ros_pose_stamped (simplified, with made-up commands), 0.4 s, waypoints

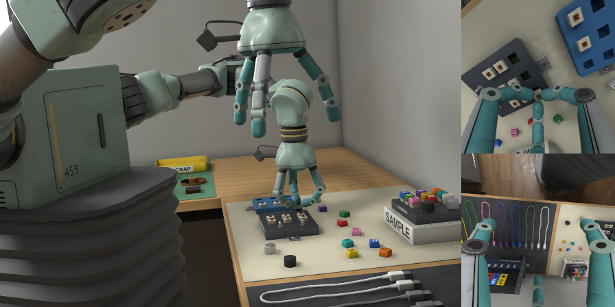R 453 -18 286, 0 0 -100, 0 100 0, 142, tips 0 -82 147, 71 41 147, -71 41 147. L 368 383 35, 0 0 -100, -43 90 1, 13, tips 0 14 133, 13 -8 133, -13 -8 133. Base. Camera 662 -716 374, -37 91 -18, 93 36 -9
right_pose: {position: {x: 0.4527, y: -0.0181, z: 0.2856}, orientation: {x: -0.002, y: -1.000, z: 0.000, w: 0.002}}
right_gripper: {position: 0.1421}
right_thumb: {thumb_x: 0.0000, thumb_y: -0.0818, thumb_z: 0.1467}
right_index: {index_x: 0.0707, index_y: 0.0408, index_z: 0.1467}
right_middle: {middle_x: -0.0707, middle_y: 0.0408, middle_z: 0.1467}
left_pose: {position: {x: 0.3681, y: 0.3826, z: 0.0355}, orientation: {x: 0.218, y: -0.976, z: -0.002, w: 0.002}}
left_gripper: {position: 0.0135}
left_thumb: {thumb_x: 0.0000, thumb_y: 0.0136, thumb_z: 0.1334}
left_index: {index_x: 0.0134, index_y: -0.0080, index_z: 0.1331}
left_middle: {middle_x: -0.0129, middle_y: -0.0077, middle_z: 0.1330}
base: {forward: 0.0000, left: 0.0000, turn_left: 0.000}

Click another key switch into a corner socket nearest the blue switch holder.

right_pose: {position: {x: 0.4523, y: -0.0176, z: 0.2857}, orientation: {x: -0.001, y: -1.000, z: 0.001, w: 0.001}}
left_pose: {position: {x: 0.3703, y: 0.3781, z: 0.0324}, orientation: {x: 0.218, y: -0.976, z: 0.000, w: 0.001}}
left_gripper: {position: 0.0000}
left_thumb: {thumb_x: 0.0000, thumb_y: -0.0034, thumb_z: 0.1197}
left_index: {index_x: -0.0096, index_y: 0.0050, index_z: 0.1111}
left_middle: {middle_x: 0.0093, middle_y: 0.0060, middle_z: 0.1113}
base: {forward: -0.0001, left: 0.0001, turn_left: 0.000}
